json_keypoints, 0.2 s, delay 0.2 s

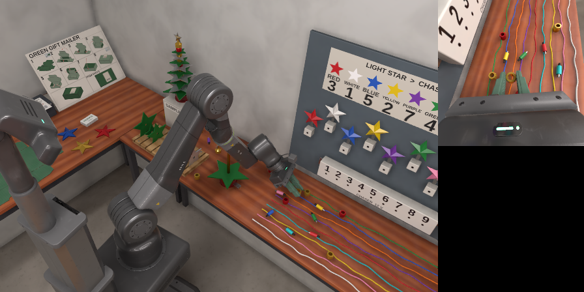R 534 -358 72, 8 -69 -72, -100 -7 -4, 22. Base. Camera -365 -581 1112, 62 39 -68, 53 -85 0
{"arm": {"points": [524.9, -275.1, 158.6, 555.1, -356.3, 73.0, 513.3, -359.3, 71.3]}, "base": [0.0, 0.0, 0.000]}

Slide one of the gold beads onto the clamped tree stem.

{"arm": {"points": [490.3, -210.2, 246.4, 523.9, -287.1, 160.1, 503.8, -290.3, 157.5]}, "base": [0.1, 0.1, 0.000]}
